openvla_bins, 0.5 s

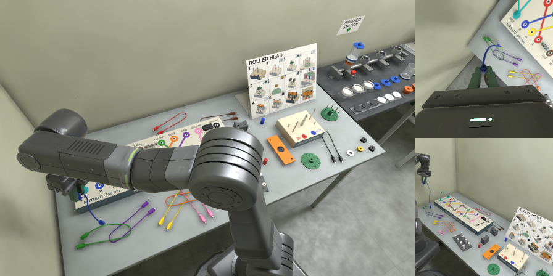R -347 149 691, -19 74 65, 30 -59 75, 14. Base. Camera 1009, 5 -60 -80

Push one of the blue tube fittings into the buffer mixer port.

130 97 94 157 62 130 0 128 128 128
